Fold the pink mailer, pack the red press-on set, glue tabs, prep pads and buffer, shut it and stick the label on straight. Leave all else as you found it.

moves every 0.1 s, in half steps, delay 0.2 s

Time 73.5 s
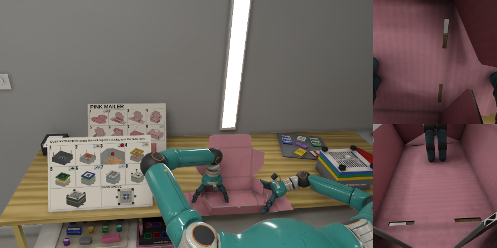C529 R579732503408537492491500600126t500403630i512600630m488591636e682700452 L532736499500600500400500491126t500576645i512426647m488426647e474658455

Rt500504503m500498501
hold
Li500503502
Rt500503503
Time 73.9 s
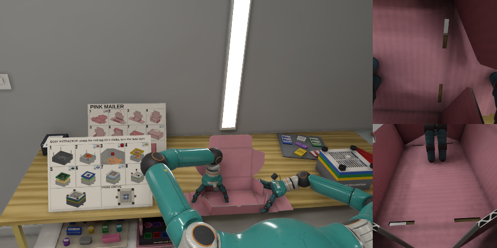C529 R580732503408537492491500600126t500405631i512596632m488589636e682700452 L532736499500600500400500491126t500576645i512426647m488426647e474658455

Rt500504503i500498502m500499501 Li500503501
hold
Ri500497502m500498501
Ri500496503
Rm500499500 Lm500505502
hold
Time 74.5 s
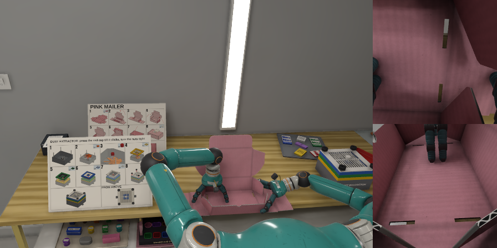C529 R580732503408537492491500600126t500405632i512597632m488588637e682700452 L532736499500600500400500491126t500575645i512426647m488426647e474658455

R496500501
R499500504
R501500504
R504500504i500496503m500499501
R504500504t500503503
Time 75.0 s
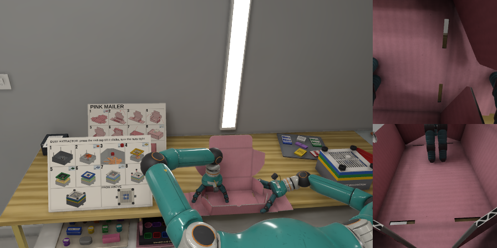C529 R580732503408537492491500600126t500406632i512596633m488587637e682700452 L532736499500600500400500491126t500575646i512426647m488426647e474658455

Rt500504502i500496502m500498501
Rt500505503i500496502m500497501 Lt500491503
Rt500506504i500495503m500496502
Rt500505504
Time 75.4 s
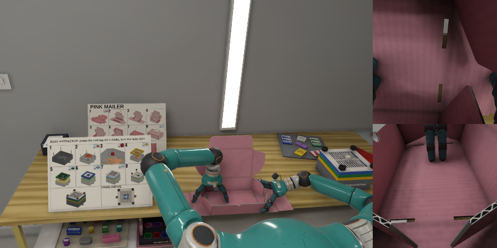C529 R580732504408537491491500600126t500408634i512593635m488586638e682700452 L532736499500600500400500491126t500575646i512426647m488426647e474658455

Rt500505503m500495503
Rt500507504i500495502m500492504
Rt500508505i500495503m500491505
Rt500508505i500495502m500490505
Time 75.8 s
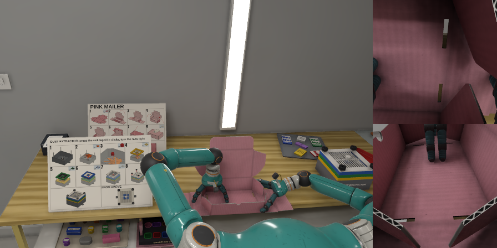C529 R581732504408537491491500600126t500410635i512590636m488584640e682699452 L532736499500600500400500491126t500575645i512426647m488426647e474658455

Rm500490505
Rt500509505i500496502m500487506
Rt500508504i500492504m500488505
Rt500509504i500491504m500487505
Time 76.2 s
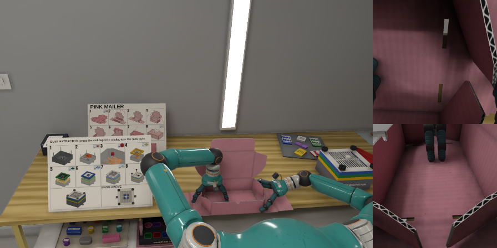C529 R581732504408537491491500600126t500414638i512585639m488580642e683699452 L532736499500600500400500491126t500575645i512426647m488426647e474658455

Rt500510505i500491504m500486505
Rt500510505m500485506
Rt500514507i500490505m500480507
Rt500511506i500494504m500485506 Li500504501
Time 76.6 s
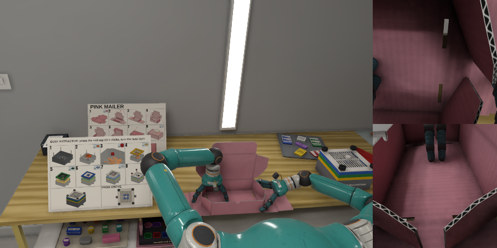C529 R581732504408538492491500600126t500414638i512578643m488577644e683699451 L532736499500600500400500491126t500575645i512426647m488426647e474658455

R497506500499498499500t500509505i500498502m500489505
R499506499t500508504i500499501m500494503
Rt500506504i500499501m500495503
Ri500500501m500496502
Rt500505503i500501500m500497502
Rt500504503 Li500504502
